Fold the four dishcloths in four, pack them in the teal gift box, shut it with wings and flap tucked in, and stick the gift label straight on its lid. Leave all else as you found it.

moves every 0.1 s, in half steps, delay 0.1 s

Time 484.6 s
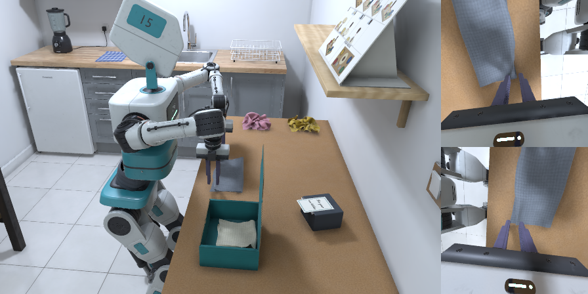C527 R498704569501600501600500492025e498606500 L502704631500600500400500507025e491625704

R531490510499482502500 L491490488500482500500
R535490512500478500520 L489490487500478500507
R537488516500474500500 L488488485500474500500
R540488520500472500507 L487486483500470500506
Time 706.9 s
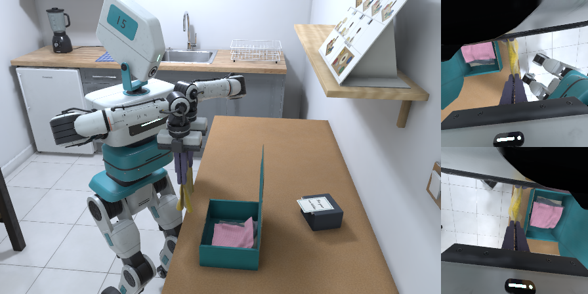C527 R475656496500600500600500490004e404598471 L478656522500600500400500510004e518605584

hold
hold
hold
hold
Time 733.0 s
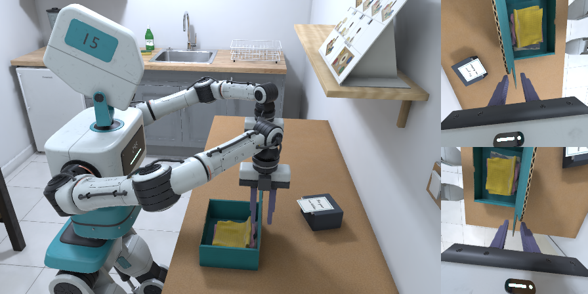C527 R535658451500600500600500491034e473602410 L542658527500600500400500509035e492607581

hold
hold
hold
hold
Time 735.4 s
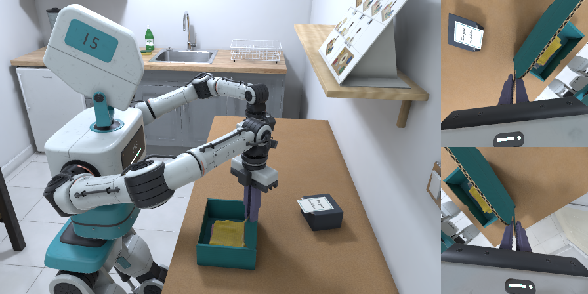C527 R528659455500600500567500426009e470599407 L535658525500600500421500439007e490604584

R500500500500500500508 L500500500500500500500
hold
hold
hold
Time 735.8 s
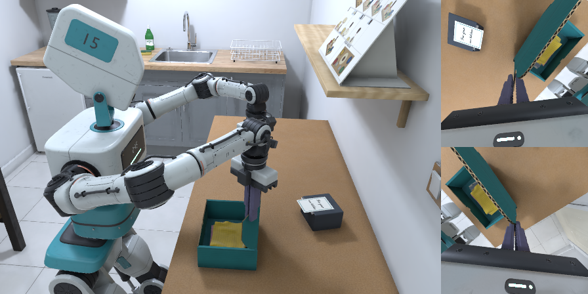C527 R528658455500600500567500426008e470599407 L535658525500600500421500438008e490604584

hold
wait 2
R500500500500502500500 L500500500500498500500
R496500502500508500500 L496500500500492500500
R495500504500516500500 L494500499500484500500
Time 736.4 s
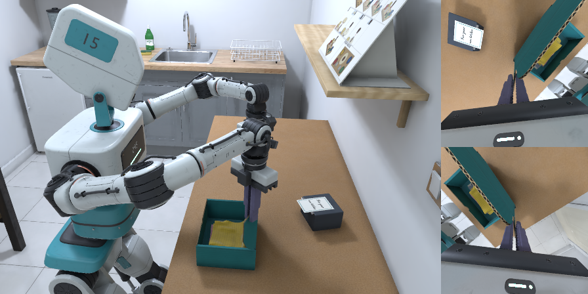C527 R528658455500600500567500425008e470599407 L535658525500600500421500438008e490604584

R493500507500524500500 L490500496500476500500
R492500509500532500500 L490500494500468500500
R491500511500534500500 L491500492500466500500
R491500511500534500500 L490500489499466502500
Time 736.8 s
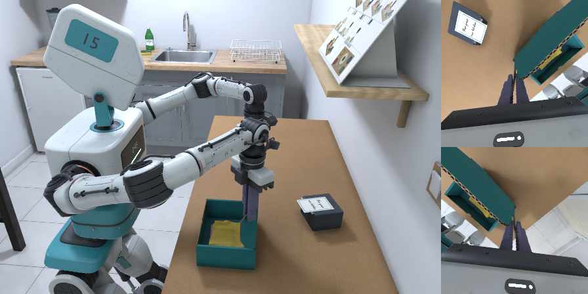C527 R527659456501600500553500415008e470598407 L533658525500600500433500426008e489604585

R493498512500534500500 L490500489499466502500
R494498513502534501500e498488508 L490500489500466500500
R494500513502534501500 L493500489500466500500e496488495
R494500513500534500500 L494500487500466500500
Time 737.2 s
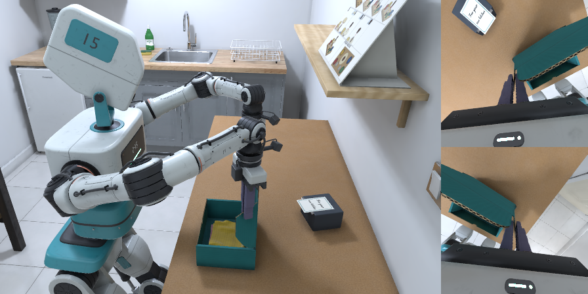C527 R525659458500600500529500404008e469596408 L531658523500600500454500411007e489603584

R496498514500534500500 L494500487500464500500
R498498515502534501500 L494500487497466501500
R498498515502534501500 L495500485497466501500
R498500515500534500500 L495500485500466500500
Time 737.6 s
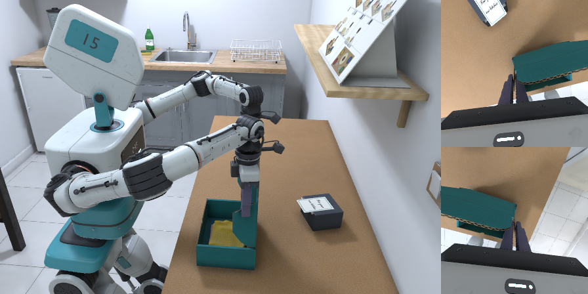C527 R524659460500600500504500400008e469595409 L530659521500600500479500402007e489601583

R500498516500534500500 L497500486500466500500
R501498514500534500500e499488513 L497500486500466500500
R502500513501534498500 L499500486500466500500
R503500514501534498500 L499500486498466499500e499490490
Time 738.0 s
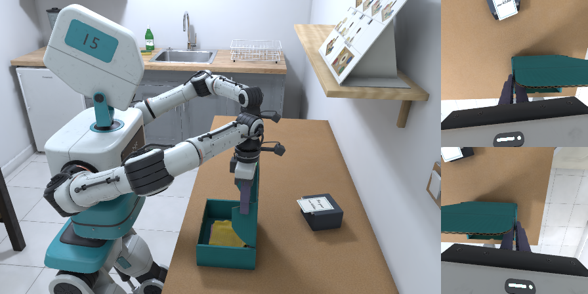C527 R524659463500600499478499402008e470593412 L529659518500600501505501400007e489600581

R503498514500532500500 L499498486498468499500e498490492
R503498514500530500500 L500498488500472500500e500492488
R503500511502526501500 L502500489499476502500e500496488
R502500508502520501500 L502500489500478500500
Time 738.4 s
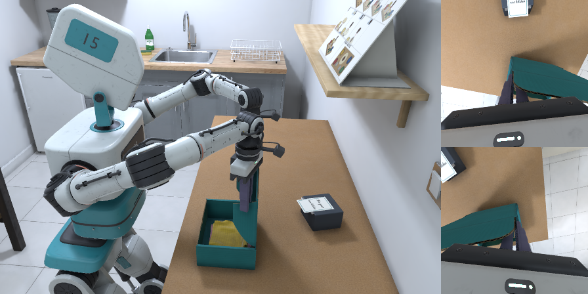C527 R525658466500600499455499411008e470592415 L529658515500600501529500404007e489599578

R501500506500514500500 L500500493500484500500
R502498504501508498500 L500500496498492499500
R501498503501504498500
R501500503500502500500 L501500498
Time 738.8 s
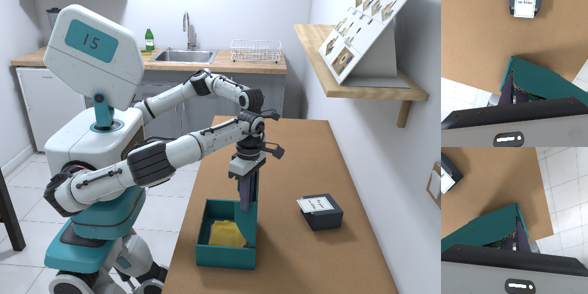C527 R525659467500600500445500417008e470592416 L529658514500600500540500408007e489598577

L501500498500500500500
R500500500
R500500500500498500507 L500500500500502500507
R498500499500488500500 L499500502500512500500
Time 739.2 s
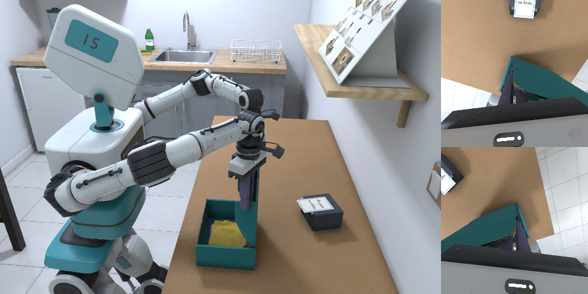C527 R525658467500600500444500417008e470591416 L529658514500600500540500408007e489598577

R498500496500478500517 L498500503500522500517
R497500493500474500500 L499500506500526500500
R496500491500472500517 L498500508500526500520
R496500491500472500500 L496500510500528500500
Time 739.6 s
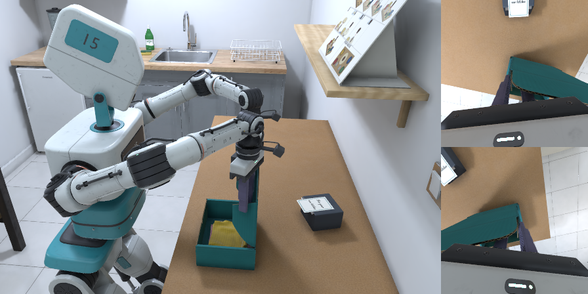C527 R525658467500600500456500410025e470592415 L529658514500600500527500404024e489599578

R496500491500472500506e496500491 L498500511500528500505
R498500492500474500500e497498493 L499500509499524502500
R498500492500478500500 L500500507500522500500
R499500494500484500500 L500500507500516500500
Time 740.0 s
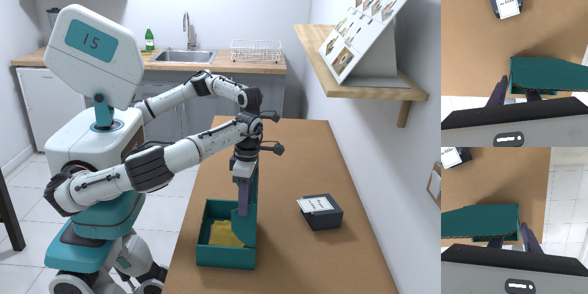C527 R524658465500600500476500403041e470593413 L529658516500600500507500400040e489600580

R498500496500490500500 L500500504500510500500
L499500502500506500500
R500500500
hold
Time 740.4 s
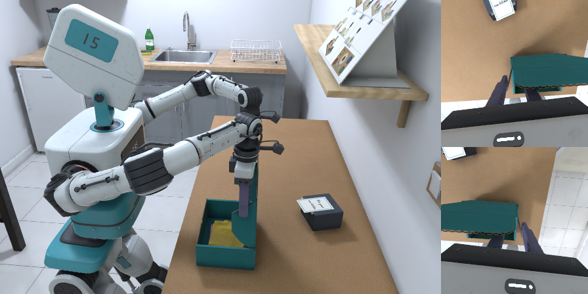C527 R524658464501600500484500401041e469593411 L529658517500600500498500400040e489600581

hold
R500500500500500500522 L500500500500500500522
hold
hold
hold
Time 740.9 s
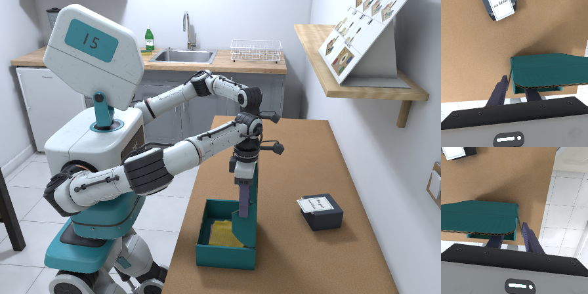C527 R524658464500600500484500401055e470593411 L529658517500600500498500400040e489600581

hold
hold
R500500500500500500522 L500500500500500500522
hold
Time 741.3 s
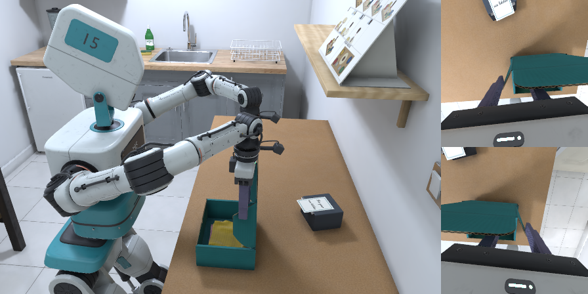C527 R524658464500600500484500401063e470593411 L529658517500600500498500400062e489600581

hold
hold
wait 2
L503500499
R504500500 L506500499 B498500500
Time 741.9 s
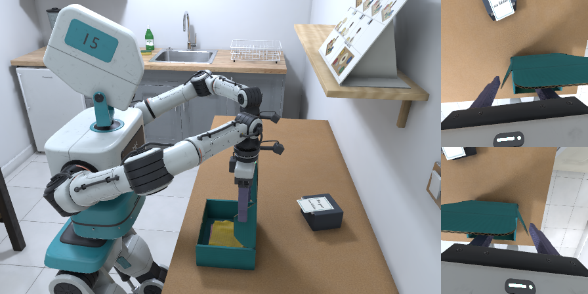C527 R524658464500600500484500401085e470593411 L529658517500600500498500400084e489600581

R510500499 L507500500 B496500500
R513500498 L510500499 B494500500
R515500498 L515500498 B492500500
R520502498 L520500498 B490500500
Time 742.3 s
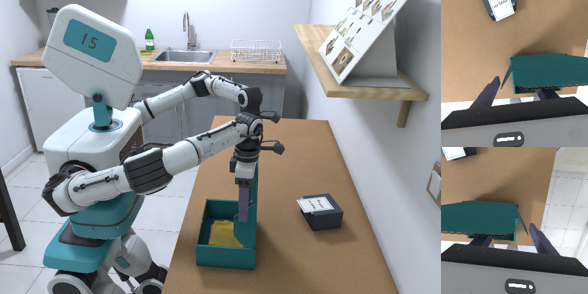C527 R524658464500600500484500401085e469594413 L529658517500600500498500400084e488601580

R523500497 L523500497 B488500500
R524498499 L525500497 B487500500
R527500498 L527500498 B486500500
R530500497 L530500497 B485500500
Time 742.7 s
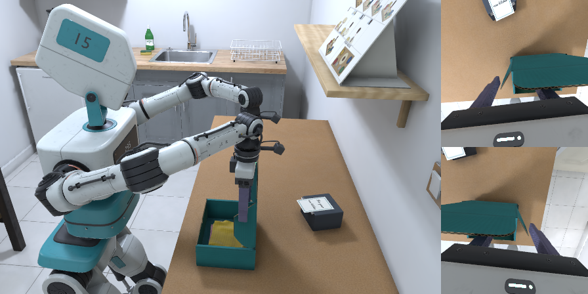C527 R524658464500600500484500401085e466595416 L529659517500600500498500400084e484602577

R530500497 L532500498e503498476 B485500500
R530500497500500500500 L530500497 B484500500
R531502495 L531498495 B484500500
R531500495 L530500497 B485500500
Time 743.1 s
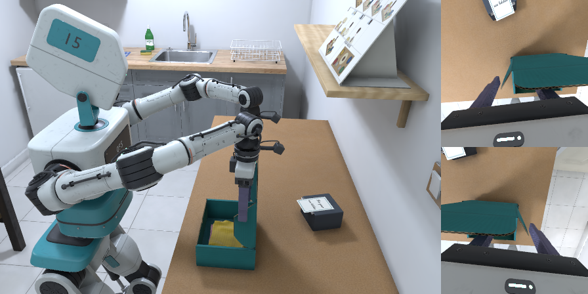C527 R524658464500600500484500401085e462598421 L529658517500600500498500400084e479602573

R530498497 L530500497 B486500500
R527500498 L527502498 B486500500
R524500499 L525500497 B487500501
R522500499 L523498497 B489500501
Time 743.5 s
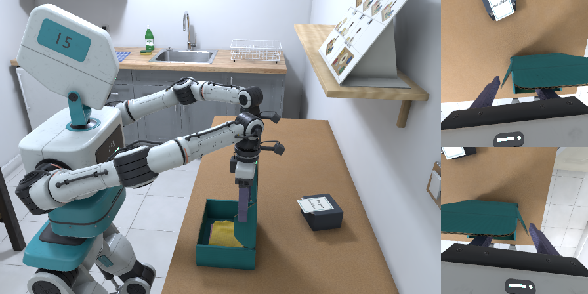C527 R524658464500600500484500401085e459600428 L529659517500600500498500400084e473604567

R520502498 L520500498 B490500500
R517502499 L517502499 B492500500
R513498498 L512500500 B494500500
L507500500 B496500500
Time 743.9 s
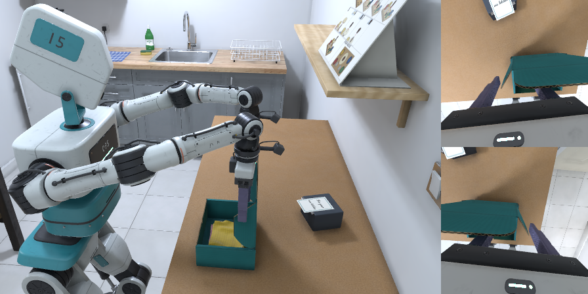C527 R523659464500600500484500401085e456602433 L528658518500600500498500400084e469605562

R506502499
L501500498
hold
hold
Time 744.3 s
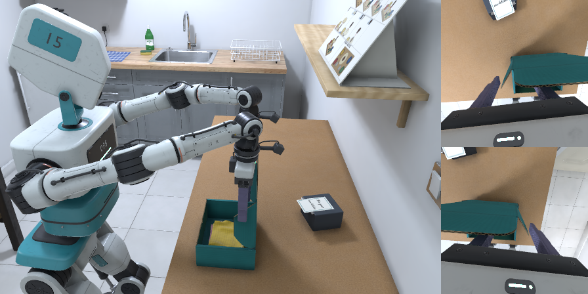C527 R524658464500600500484500401085e455603435 L528658518500600500498500400084e468605561

hold
R500500500500500500494 L500500500500500500494
hold
hold
R498500499500498500494 L499500502500502500494
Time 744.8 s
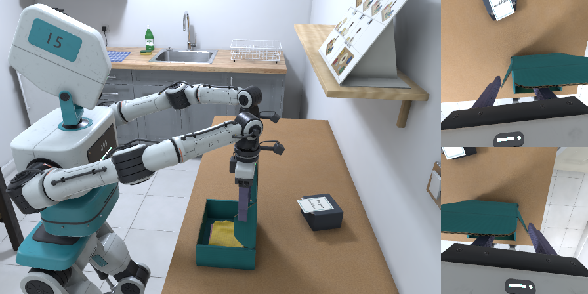C527 R524659464500600500484500401079e456603435 L528658518500600500498500400078e468605561

hold
R498500499500498500494 L500500500500500500494
L500500500500500500500
R500500500500500500494 L500500500500502500494
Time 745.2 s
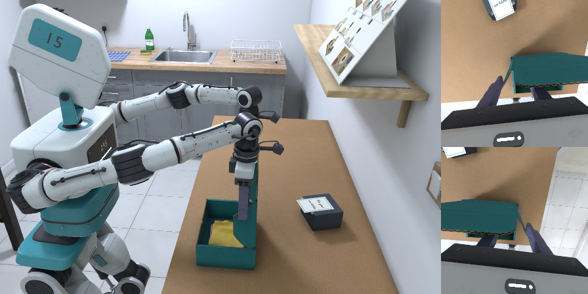C527 R523659464500600500486500401067e455603434 L528658518500600500497500400066e468605561

hold
R500500500500500500494 L499500502500500500494
hold
R500500500500500500494 L500500500500500500494
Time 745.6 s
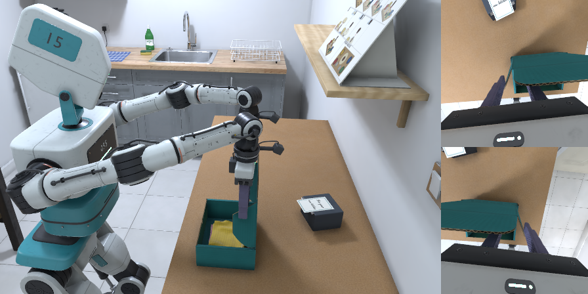C527 R523659463500600500486500401055e455603434 L528659518500600500496500400054e468605562

hold
R500500500500500500494 L500500500500500500494
hold
R500500500500500500494 L500500500500500500494
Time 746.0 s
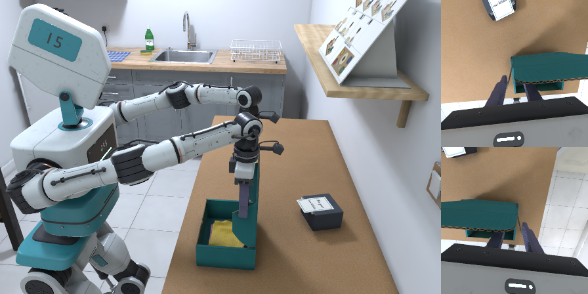C527 R523659463500600500486500401043e455603434 L528659518500600500496500400042e468605562

hold
R500500500503500499494 L501500498500500500494
hold
R500500500500500500494 L500502500500500500494
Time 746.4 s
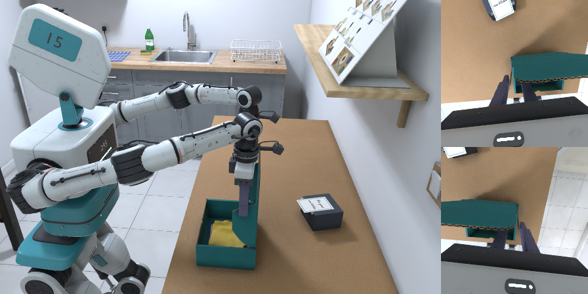C527 R523659463500600500486501401031e455603434 L528658518500600500496500400030e468605561

hold
R500500500500500500494 L500500500499500502494
R500500500
R500500500500500500494 L500500500500500500494
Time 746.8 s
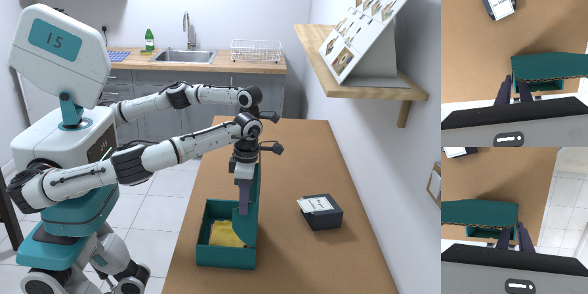C527 R523659463500600500486500401019e455603433 L528659518500600500496500400019e469606561

L500500500
R500500500500500500495 L500500500500500500496
hold
R500500500500500500497 L500500500500500500497
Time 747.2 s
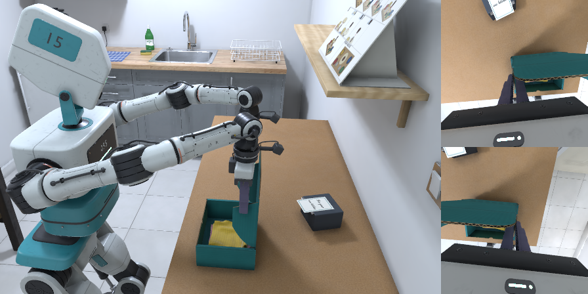C527 R523659463500600500486500401007e455603433 L528659518500600500496500400008e469606561

hold
L500500500500500500497
hold
R500500500500500500497
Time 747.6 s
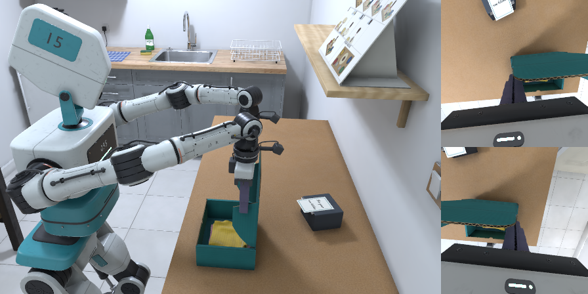C527 R523659463500600500486500401003e455603433 L528659518500600500496500400002e469606561

L500500500500498500504
hold
R500500500500500500504
L500500500500500500500
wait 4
R496502502499502497500 L497502501500500496500
R492504502500502493500 L492504502501500491500
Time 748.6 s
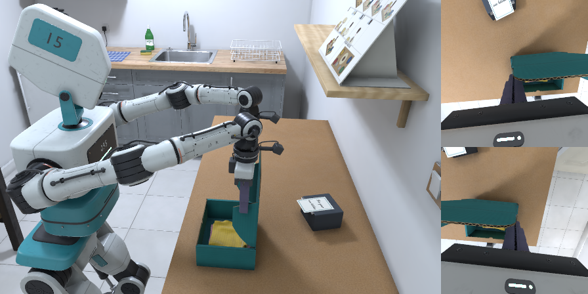C527 R523659463500600500486500401003e455603433 L528659518500600500496500400002e469606561

R486506501498500487500 L486506503498500487500
R480508502499500483500 L482508503499500483500
R476510501498500480500 L477510503498500480500
R473512502498500480500 L473512502496500479500
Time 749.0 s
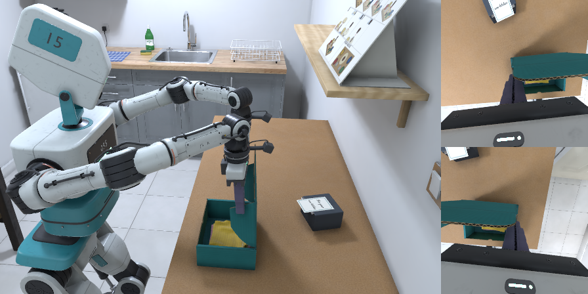C527 R520660464510599499485500401003e451599423 L525660518510600500496500400002e467604572

R473514502497500477500 L472514504497498477500
R470516503499500476500e465480453 L470516503497498475500e481486554
R468518502497500475500 L470518503497500475500
R468522502497500475500 L470522503499500476500
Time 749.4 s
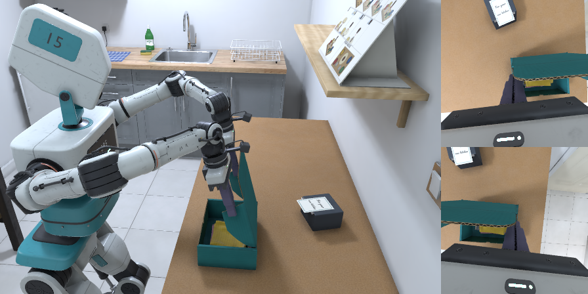C527 R515663464529596498486502401003e444595411 L520663519528596498496499400002e464601586

R473524502499500476500 L472524504499500476500
R473524502499500476500 L473524502499500476500
R474524500497502475500 L475524503497500475500
R476526501499502476500 L475526503497500475500
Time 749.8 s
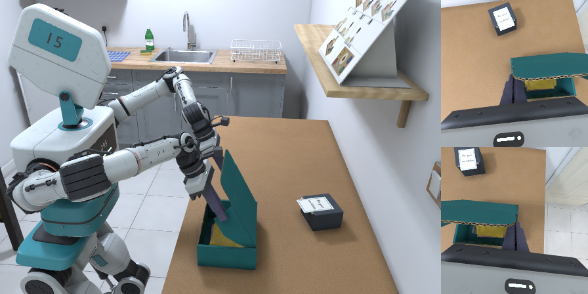C527 R509667465548588496487503401003e439593404 L513667519547588496496498400002e461601594

R478528501499500476500e497498498 L477528503499498476500
R478528501496500476500 L480530502499498476500
R481528500497500477500 L483528501499500476500
R485526502499500478500 L485526502497500477500e508512491
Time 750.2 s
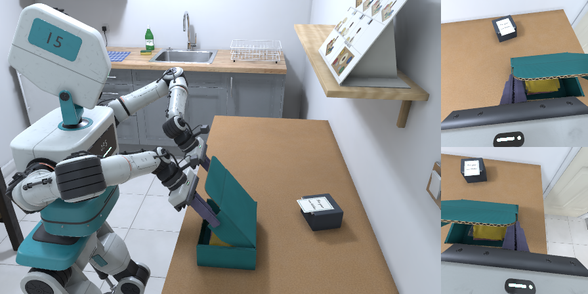C527 R503673465565576494487503401003e438593403 L508673520564576495495497400002e460603596

R488524500498502480500 L487524502498500480500
R490520501499502483500 L490520501498500485500
R492516502498500487500 L492518502498500487500
R494514501499500490500 L493514500497498489500
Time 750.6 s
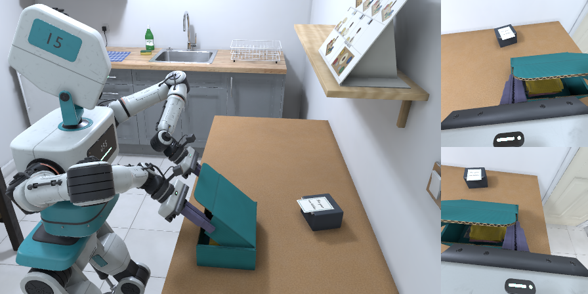C527 R501678465576565493488504401003e442597405 L506678520576565493494496400002e463606594

R497508501 L496508500
hold
R500500500502500501500
hold
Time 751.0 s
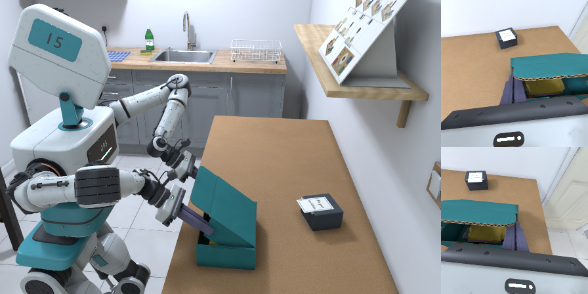C527 R500680466579561493488504401003e444600407 L505680520579561493495496400002e464608592

hold
L500502500500500500514
hold
hold
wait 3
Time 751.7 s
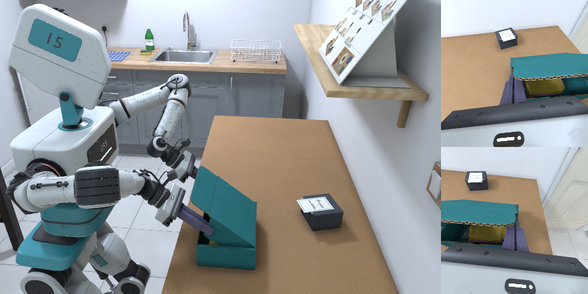C527 R500680466579561493488504401003e444600406 L505680520579561493495496400002e464608592

hold
hold
L497498501
L487490502502500501500
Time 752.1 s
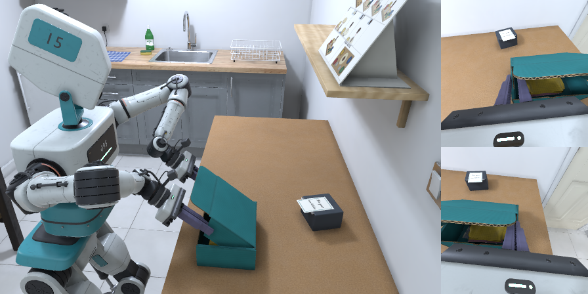C527 R500680466579561493488504401003e444600406 L505680520579561493495496400016e464608592

L476482504505500503500
L470474507507500504500e490470496
Re500494504 L470472510506500506500
L481478523504502512500
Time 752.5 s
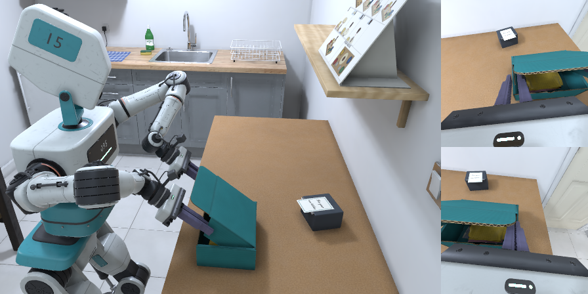C527 R500680466579561493488504401003e444600406 L499676521577563495494499400016e463605592

L495482539502504515500
L501484545501504517500
L504482543502504520500
L512474526503502525500
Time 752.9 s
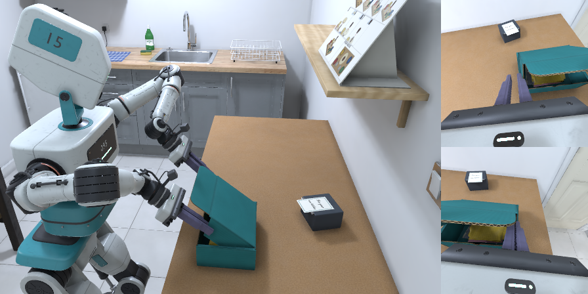C527 R500680466579561493488504401003e443599407 L498672529569572494492500400016e456602603

L520466510504500528503
R500502500500500500500 L531458500503500533500
L539454498502500534504e503478480
L542460497503500533500e512482470
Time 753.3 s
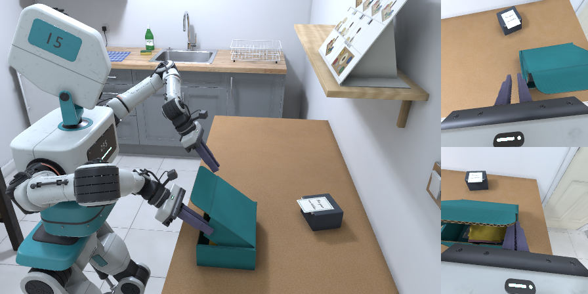C527 R500680466579561493488504401003e444599407 L503664532551586496491500400019e451599608

L541472495503500530506e522490460
R500500500 L538490484504500528500
L538502469503500525506
L538508450501500524500
